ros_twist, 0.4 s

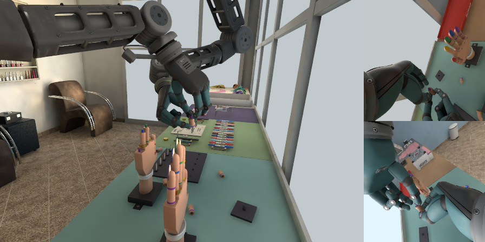R -102 -98 261, -82 -33 -47, -11 90 -43, 2, tips 16 35 124, 16 59 125, 7 45 62, -10 43 56. L -119 -87 299, 28 -41 -87, 95 22 20, 20, tips 15 -29 124, 23 -65 126, 6 -64 125, -10 -40 66. Camera -503 283 425, 72 -63 -28, -66 -75 2

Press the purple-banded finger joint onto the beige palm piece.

right_twist: {linear: {x: 0.000, y: 0.000, z: 0.000}, angular: {x: 0.00, y: 0.00, z: 0.00}}
right_gripper: {position: 0.000}
right_thumb: {thumb_x: 0.000, thumb_y: 0.000, thumb_z: 0.000}
right_index: {index_x: 0.000, index_y: 0.000, index_z: 0.000}
right_middle: {middle_x: 0.000, middle_y: 0.000, middle_z: 0.000}
right_ring: {ring_x: 0.000, ring_y: 0.000, ring_z: 0.000}
left_twist: {linear: {x: 0.009, y: -0.005, z: -0.041}, angular: {x: -0.04, y: 0.01, z: 0.00}}
left_gripper: {position: 0.010}
left_thumb: {thumb_x: 0.000, thumb_y: -0.012, thumb_z: 0.000}
left_index: {index_x: 0.000, index_y: 0.011, index_z: 0.000}
left_middle: {middle_x: 0.000, middle_y: 0.010, middle_z: 0.000}
left_ring: {ring_x: 0.000, ring_y: 0.000, ring_z: 0.000}
